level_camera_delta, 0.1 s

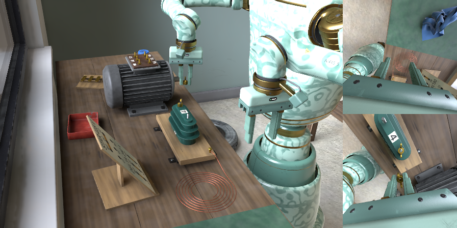R 51 529 1165, 0 100 1, -100 0 2, 17. L 210 458 707, 0 100 0, -96 0 -30, 52. Base. Camera 716, 0 49 87, 100 0 0

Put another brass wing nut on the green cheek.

R498512458499481500483 L500500500500500500500 B500500500
